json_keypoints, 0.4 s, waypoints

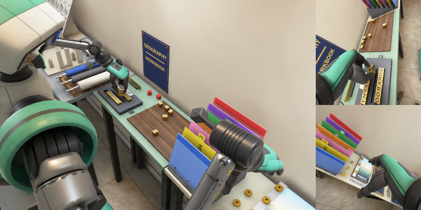R 380 -459 1093, 0 0 -100, 100 0 0, 96, tips 15 -12 123, 21 106 124, 4 106 125, -13 107 122, -28 104 102. L 428 252 883, -1 1 -100, -63 77 1, 6, tips 15 -31 124, 15 -61 125, 6 -45 63, -10 -42 56, -22 -42 51. Base. Camera 24 -621 1585, 44 63 -64, 82 -58 0
{"right": {"points": [379.9, -459.3, 1212.9, 321.8, -459.2, 1092.9, 437.8, -459.1, 1092.8], "thumb": [14.9, -12.0, 123.1], "index": [21.1, 105.6, 124.2], "middle": [3.9, 106.3, 125.3], "ring": [-12.5, 106.7, 121.6], "little": [-28.2, 104.4, 102.2]}, "left": {"points": [429.5, 250.9, 1002.8, 419.6, 261.8, 883.0, 436.3, 241.3, 882.6], "thumb": [15.2, -31.4, 123.8], "index": [15.4, -61.2, 125.0], "middle": [6.5, -44.5, 62.8], "ring": [-9.8, -42.2, 56.3], "little": [-21.8, -41.6, 51.0]}, "base": [0.0, 0.0, 0.000]}

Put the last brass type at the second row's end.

{"right": {"points": [380.0, -459.3, 1212.8, 321.9, -459.4, 1092.9, 437.9, -459.3, 1092.8]}, "left": {"points": [409.3, 334.0, 997.8, 398.0, 336.0, 877.9, 417.8, 332.7, 877.6], "thumb": [16.2, -44.6, 119.7], "index": [17.4, -48.5, 120.7], "middle": [6.5, -45.1, 63.1], "ring": [-9.9, -42.7, 55.8], "little": [-21.4, -41.5, 50.9]}}
